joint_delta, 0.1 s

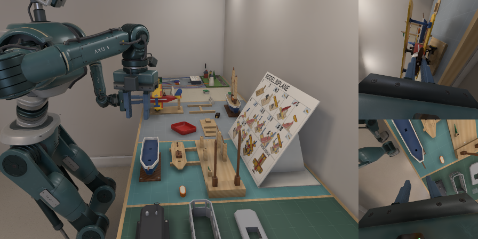R joints 97 77 -84 116 98 -101 -33, 370 -356 234, -2 1 -100, 95 -30 -2, 40. L joints 30 81 -105 118 -80 -78 53, 348 364 69, 100 -2 0, 0 0 -100, 14. Torso joints 379. Base. Camera 429 -1141 500, 7 94 -34, 100 -8 -2

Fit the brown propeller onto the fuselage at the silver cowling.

R498494498492499500498500 L517489517486522528498494 B500500500
